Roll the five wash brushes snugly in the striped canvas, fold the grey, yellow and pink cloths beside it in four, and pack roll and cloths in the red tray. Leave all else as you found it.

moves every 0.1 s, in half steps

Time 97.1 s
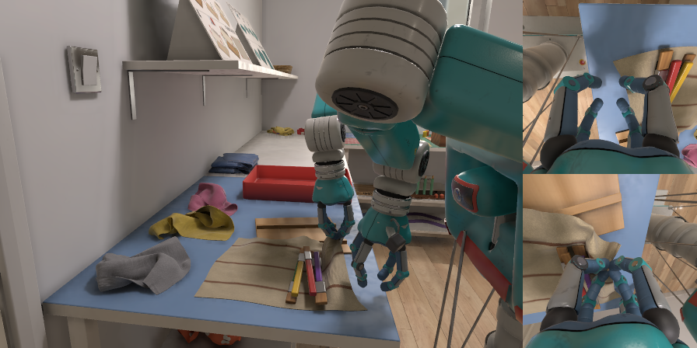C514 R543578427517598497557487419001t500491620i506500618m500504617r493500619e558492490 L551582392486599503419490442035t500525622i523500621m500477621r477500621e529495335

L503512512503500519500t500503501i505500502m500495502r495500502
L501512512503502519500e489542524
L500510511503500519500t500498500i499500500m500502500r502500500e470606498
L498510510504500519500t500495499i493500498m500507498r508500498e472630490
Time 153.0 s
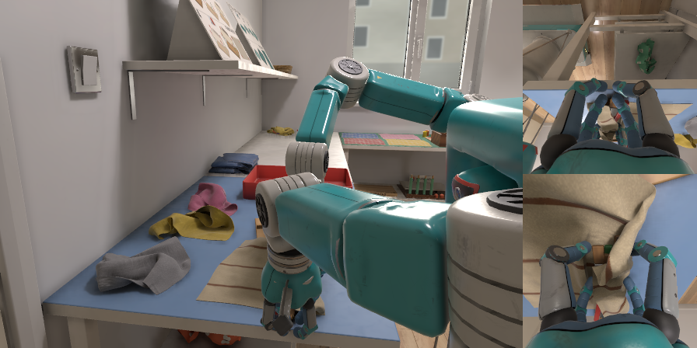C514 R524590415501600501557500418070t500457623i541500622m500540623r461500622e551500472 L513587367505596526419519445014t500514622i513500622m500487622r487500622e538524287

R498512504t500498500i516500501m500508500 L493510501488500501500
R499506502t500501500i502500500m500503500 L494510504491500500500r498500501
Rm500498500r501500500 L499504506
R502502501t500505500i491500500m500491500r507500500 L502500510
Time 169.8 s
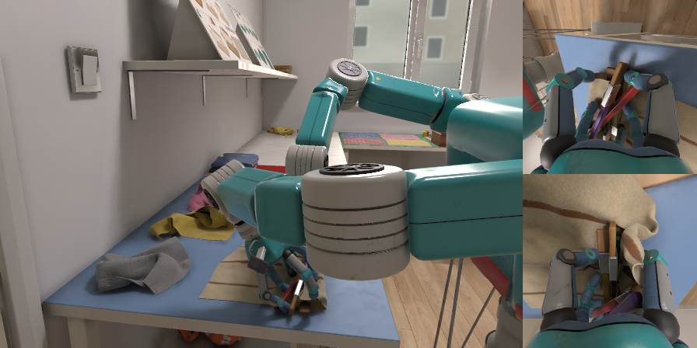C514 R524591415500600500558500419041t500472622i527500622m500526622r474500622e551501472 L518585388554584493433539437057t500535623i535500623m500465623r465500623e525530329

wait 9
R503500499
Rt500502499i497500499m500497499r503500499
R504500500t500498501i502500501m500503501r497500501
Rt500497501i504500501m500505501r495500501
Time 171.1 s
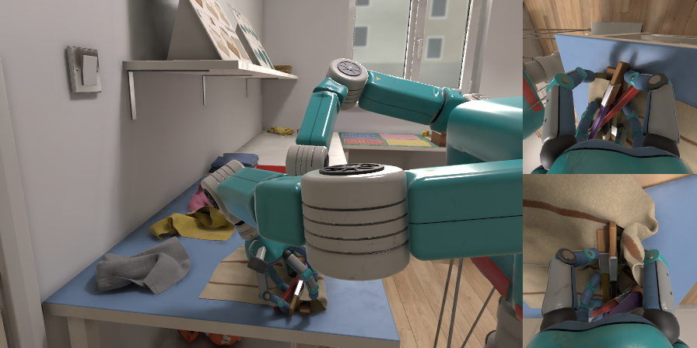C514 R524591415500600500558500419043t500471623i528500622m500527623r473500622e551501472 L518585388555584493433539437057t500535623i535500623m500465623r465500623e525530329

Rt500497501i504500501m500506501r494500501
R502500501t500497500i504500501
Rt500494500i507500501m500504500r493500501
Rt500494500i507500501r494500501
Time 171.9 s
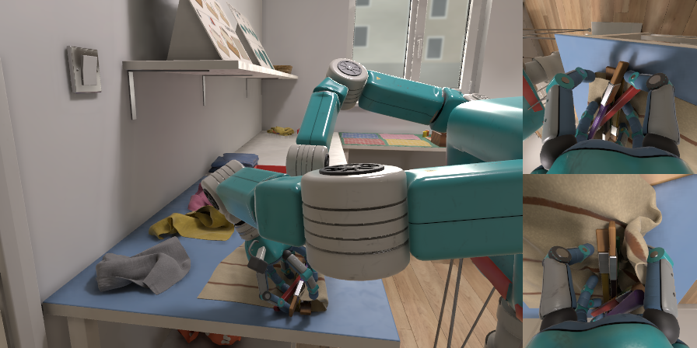C514 R525591415501600500558500419059t500463623i536500623m500535623r463500623e551501472 L518585388555584493433539437057t500535623i535500623m500465623r465500623e525530329

Rt500499500i510500501m500505500r492500500
Rr494500500
R504500500t500496500i510500501m500505500r493500500
Ri509500500
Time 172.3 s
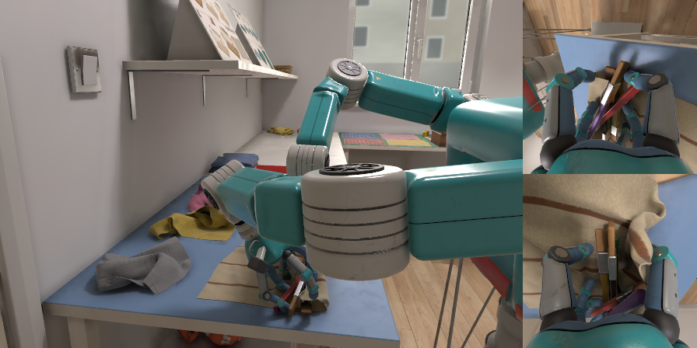C514 R525591414501600500558500419065t500461623i542500623m500539623r456500623e551501472 L518585388555584493433539437057t500535623i535500623m500465623r465500623e525530329

Rt500495500i510500500m500505500r494500500
R504498502i509500500r499500500
Rt500495500i509500500m500505500r498500500
R503498499499502502500
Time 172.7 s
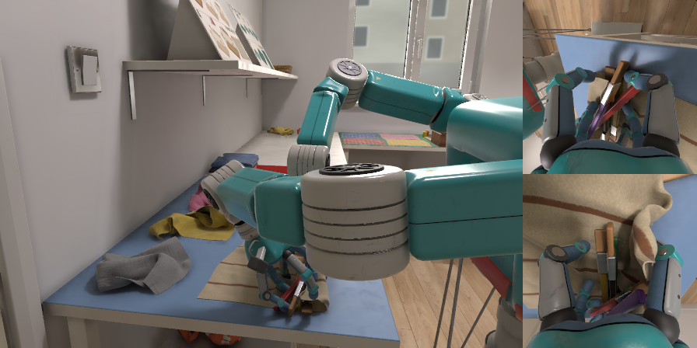C514 R525591415501600500558500418075t500456623i550500623m500544623r453500623e551501472 L518585388555584493433539437057t500535623i535500623m500465623r465500623e525530329

R503498499t500495500i506500500m500505500r498500500
hold
Rt500495500i505500500m500505500r497500500
R504498500
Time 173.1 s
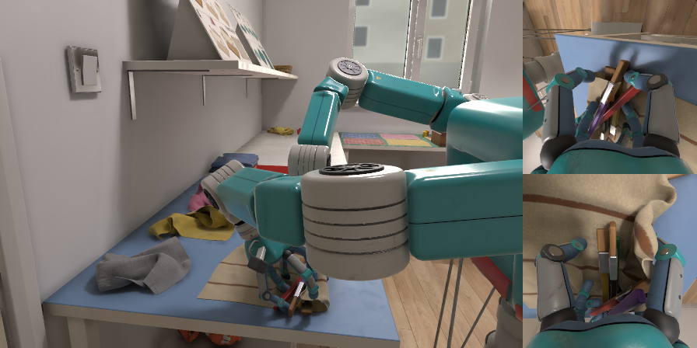C514 R525591414500600500557500418084t500451623i554500623m500548623r451500623e551500472 L518585388555584493433539437057t500535623i535500623m500465623r465500623e525530329

Ri503500500
Ri501500500
Rt500498500i502500500m500503500r497500500
Rt500498500i501500500
Rt500496500i503500499m500505500r495500500
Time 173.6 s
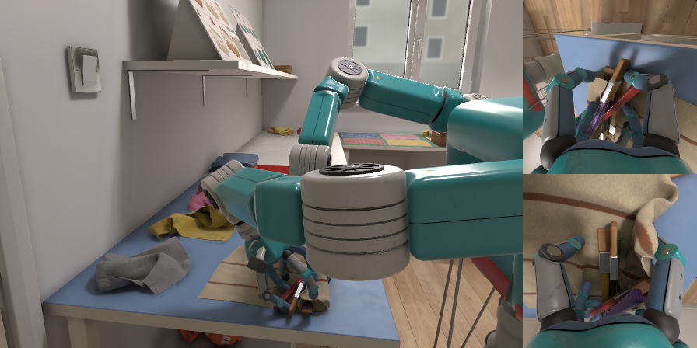C514 R526591414500600500557500418091t500448623i555500623m500552623r448500623e551500472 L518585388555584493433539437057t500535623i535500623m500465623r465500623e525530329

R503496499
hold
Ri500500501
Rt500497500i500500501m500503500r497500500
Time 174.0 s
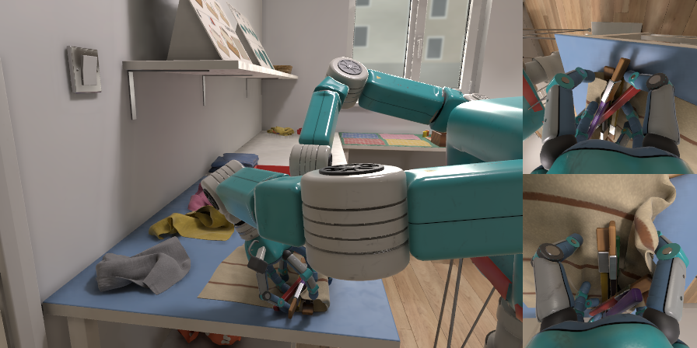C514 R526591414500600500557500418097t500445623i558500623m500555623r445500623e551500472 L518585388555584493433539437057t500535623i535500623m500465623r465500623e525530329

hold
R503498499
hold
Rt500497500i502500500m500503500r497500500
R502496501
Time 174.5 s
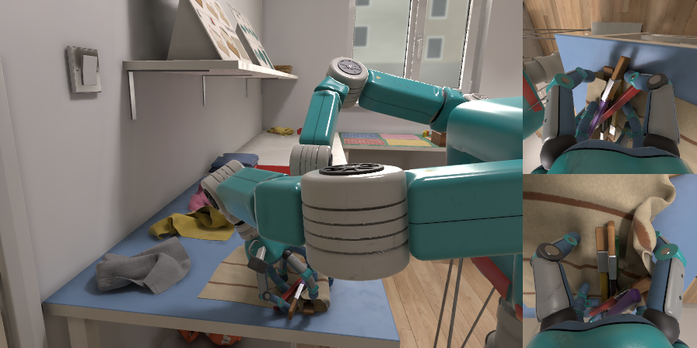C514 R526591414500600500557500418103t500442623i559500623m500558623r442500623e551500472 L518585388555584493433539437057t500535623i535500623m500465623r465500623e525530329

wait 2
R503498499t500498500i503500500m500503500r497500500
hold
Rt500498500
R503496499
Rt500497500i503500500m500503500r497500500
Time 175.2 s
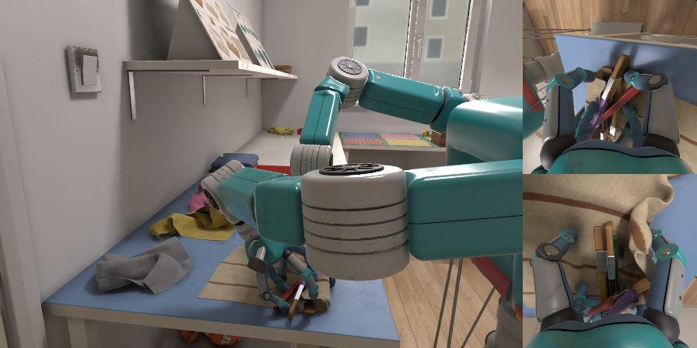C514 R526591414500600500557500418111t500438623i562500623m500562624r438500623e551500472 L518585388555584493433539437057t500535623i535500623m500465623r465500623e525530329

hold
hold
hold
Rt500498500i502500500m500502500r497500500
hold
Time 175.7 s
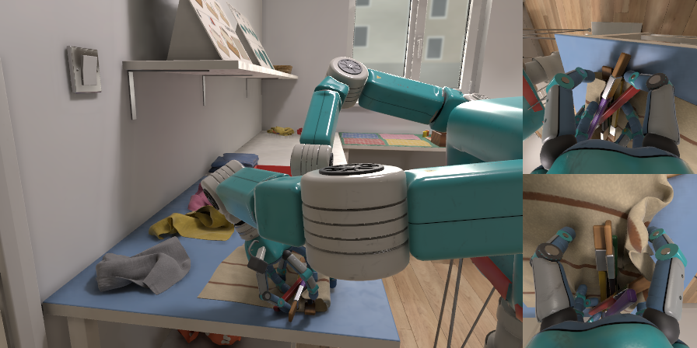C514 R526591414500600500557500418118t500435623i566500623m500566623r434500623e551500472 L518585388555584493433539437057t500535623i535500623m500465623r465500623e525530329

R504496500t500498500
hold
hold
R500498500
hold
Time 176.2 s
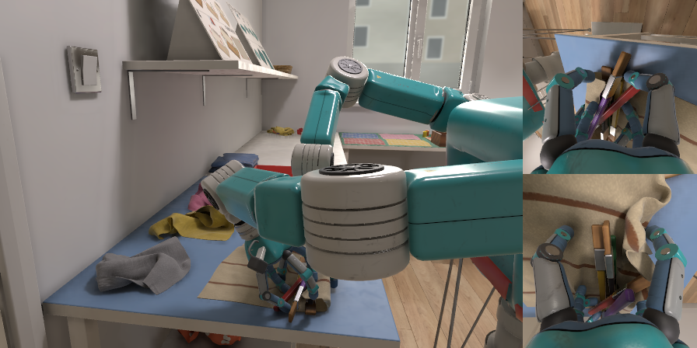C514 R526590414500600500557500418120t500433623i567500623m500567623r433500623e551500472 L518585388555584493433539437057t500535623i535500623m500465623r465500623e525530329

hold
hold
hold
hold
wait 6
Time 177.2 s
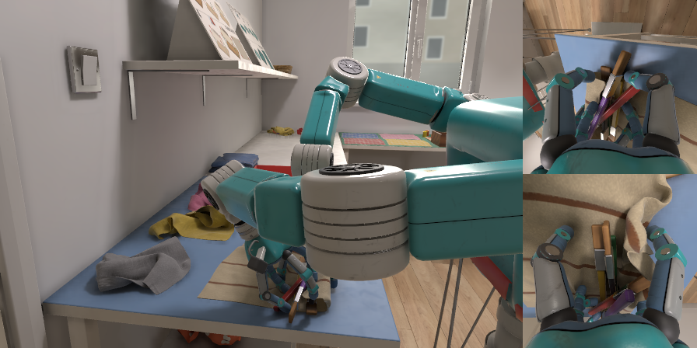C514 R526590414500600500557500418120t500433623i567500623m500567623r433500623e551500472 L518585388555584493433539437057t500535623i535500623m500465623r465500623e525530329

hold
hold
hold
hold
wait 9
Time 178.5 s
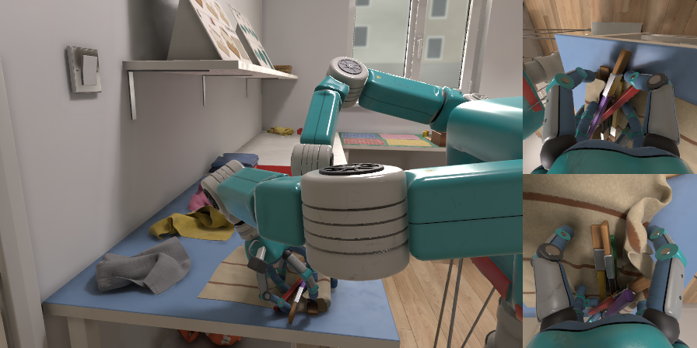C514 R526590414500600500557500418120t500433623i567500623m500567623r433500623e551500472 L518585388555584493433539437057t500535623i535500623m500465623r465500623e525530329

hold
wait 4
L502494501t500502500i501500500m500499500r498500500
L500492500t500504500i504500500m500496500r496500500
L500492500
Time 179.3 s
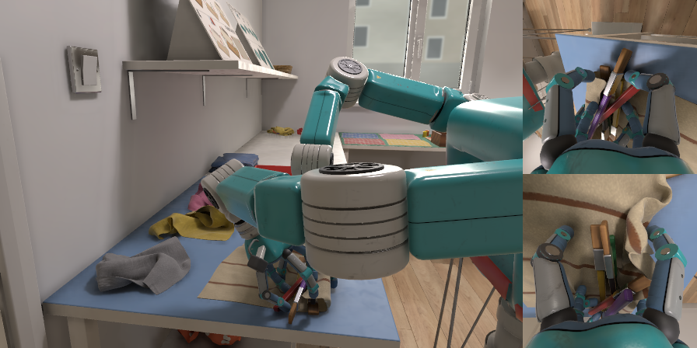C514 R526590414500600500557500418120t500433623i567500623m500567623r433500623e551500472 L518585388555584493433539437059t500536623i536500623m500464623r464500623e525530329

L498492499t500503500m500496500r496500500
L498492499t500503500i503500500m500497500r497500500
L500492500t500504500i504500500m500496500r496500500
L500492500t500504500r496500500
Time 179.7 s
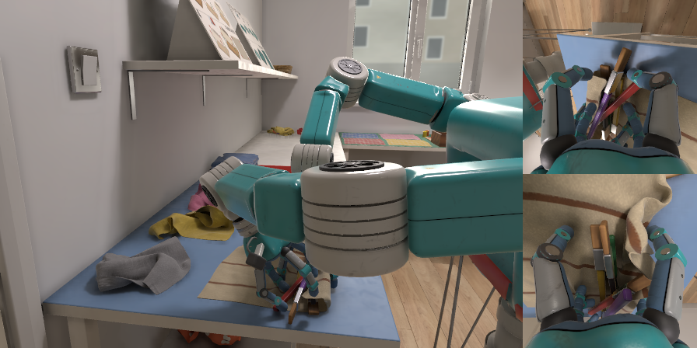C514 R526590414500600500557500418120t500433623i567500623m500567623r433500623e551500472 L518584388555584493433539437067t500540623i540500623m500460623r460500623e525529329

L500490500t500503500i504500500m500496500r496500500
L500492500t500503500i504500500m500496500r496500500
L500492500t500504500i504500500m500496500r496500500
L497492501i504500500m500496500
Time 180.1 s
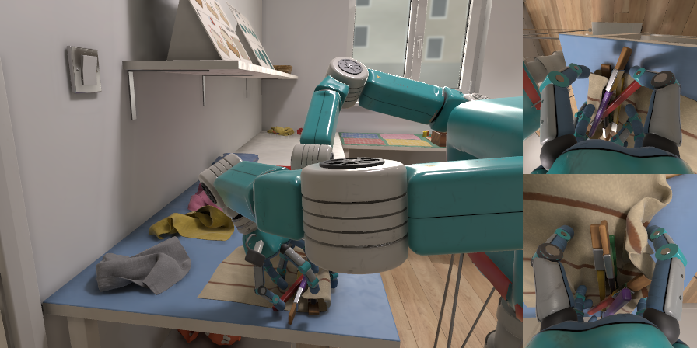C514 R526590414500600500557500418120t500433623i567500623m500567623r433500623e551500472 L517583388554584493433539437075t500544623i544500623m500456623r456500623e524529329

L497492501t500504500i504500500m500496500r496500500
L500492500
R503496499t500499500i502500500m500502500r499500500 L500490500t500504500i504500500m500496500r496500500
R504490500 L498486499r496500500
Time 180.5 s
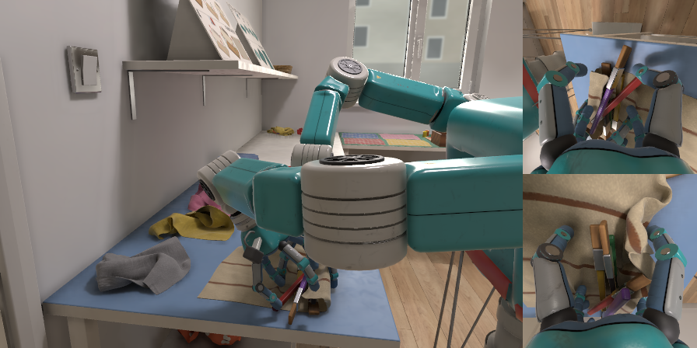C514 R527590414500600500557500418121t500433623i567500623m500567623r433500623e551500472 L517581388555584493433539437083t500548623i548500623m500452623r452500623e524528330

R504484500t500497500i503500500m500503500r497500500 L497482501t500504500i504500500m500496500r496500500
R504480500t500498500r498500500 L496480500t500503500i504500500m500496500r496500500
R505478498t500497500i502500500m500502500r497500500 L496480500t500503500i504500500m500496500
R507478499 L496480500t500503500i504500500m500496500r497500500
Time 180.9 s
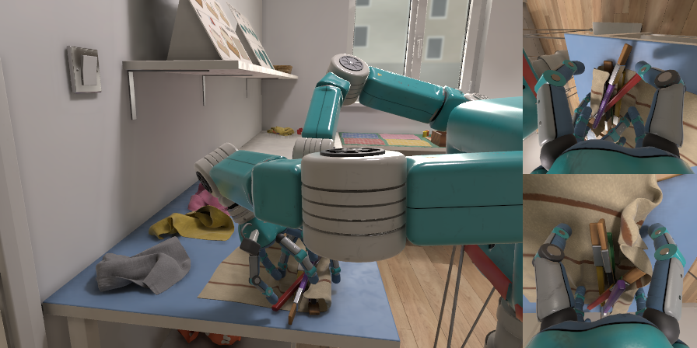C514 R527587414500600500557500418126t500430623i570500623m500570623r430500623e552498473 L516578388555584493433539437091t500552623i552500623m500448623r448500623e524526330

R506480501t500497500i503500500m500502500r498500500e506482501 L496480500t500503500r497500500
R504480500i502500500m500502500 L496480500t500504500i503500500m500497500r496500500
R504478500500498500500r499500500 L497480501501500503500t500500499i500500501m500499500r499500500
R504472500 L499480502502500510500t500499500i499500500m500501500
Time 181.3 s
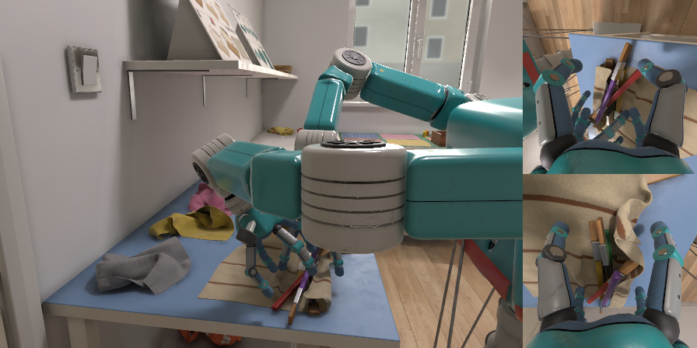C514 R528583414500600500558500418126t500427623i573500623m500573623r428500623e553495473 L514574388554584493433538437098t500556623i555500623m500445623r445500623e524524330

R503466499 L502482501502500516500t500496500i496500500m500504500r504500500
R501462498 L503484499503502519500t500495500i495500500m500505500r505500500
R502462501 L504486500504502519500t500497500i497500500m500503500r503500500
R502464501 L504484502504502519500t500497500i497500500m500503500r504500500
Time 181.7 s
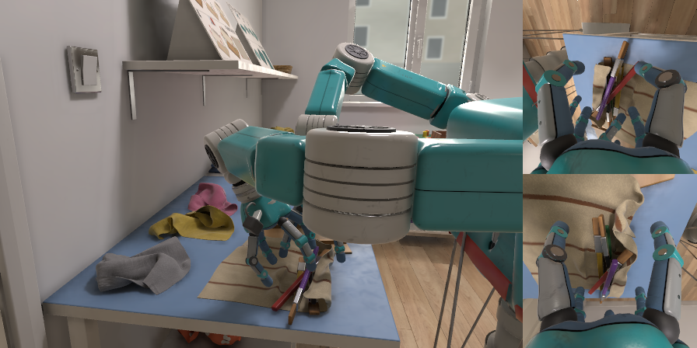C514 R528576414500600500558500418126t500427623i573500623m500573623r427500623e555491475 L514571388543590495427531438089t500551623i551500623m500449623r448500623e524520326

R502464501t500504500i496500500m500496500r504500500 L505484502503502519500i495500500m500505500r505500500
R502464514t500505502i494500502m500494502r506500502e513476515 L505486502503502519500t500498500i496500500
R504466530t500504500i497500500m500497500r503500500 L505486502503502519500t500498500i495500500m500505500r505500500
R506472540t500504500i496500500m500496500r504500500 L506484505503502519500t500497500i496500500m500504500r504500500
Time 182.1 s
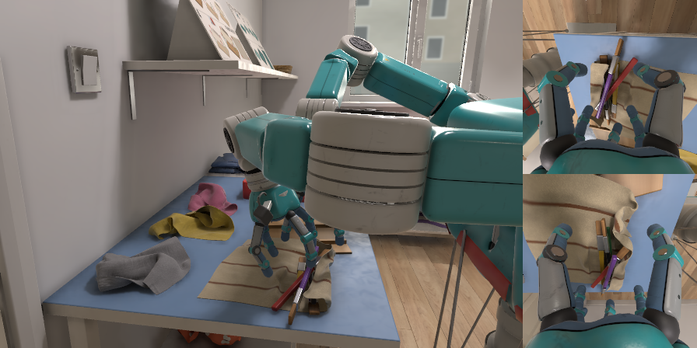C514 R528569417500600500558500418124t500431624i568500624m500569624r432500624e557487478 L515569389530595496423521440083t500549623i547500623m500453623r453500623e525516323

R507480543i497500499r503500499 L506486505503502519500i495500500m500505500r505500500
R506484546t500503499i497500499m500497499r503500499 L506488505504500519500t500497500i496500500r504500500
R504486545t500507499i496500499m500497499r504500499 L506488505504500519500t500496500i495500500m500505500r505500500
R506488546t500503500i496500500m500497500r504500500 L508486508503502519500t500495500i496500500m500504500r504500500
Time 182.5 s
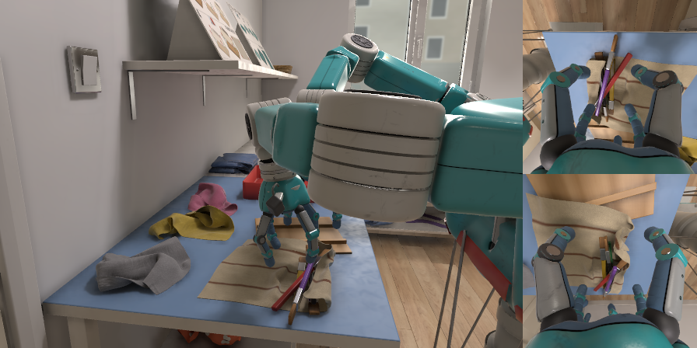C514 R529566427500600500558499418115t500436623i564500623m500564623r436500623e560485487 L515567390516599498420512441074t500545623i542500623m500458623r458500623e525513321

R505490548t500506500i495500500m500492500r505500500e519490537 L508488508503502519500t500495500i495500500m500505500r505500500
R505492548t500507500i495500500m500495500r505500500 L508490506503502519500t500495500i496500500m500504500r504500500
R506492546t500509500i491500500m500492500r509500500 L508490506503502519500t500495500
R505496548t500508500i495500500m500496500r505500500 L506494505501502512500t500498500i497500500m500503500r504500500
